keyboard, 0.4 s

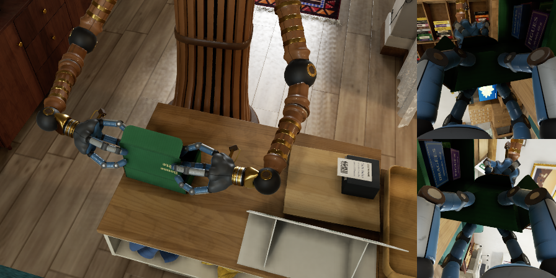R -264 1117 835, 93 17 -32, -10 -73 -68, 61, tips 0 -40 178, 39 0 179, 0 40 179, -40 0 178. L -77 1117 772, -93 18 31, 34 72 60, 60, tips 0 39 179, 39 1 179, 0 -40 179, -40 0 179. Base. Camera 2119, 1 78 62, 100 -1 0

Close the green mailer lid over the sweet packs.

R> d8 s2 x1 index 1 0 0 middle -1 -1 -1 L> a9 w2 index 1 -1 -1
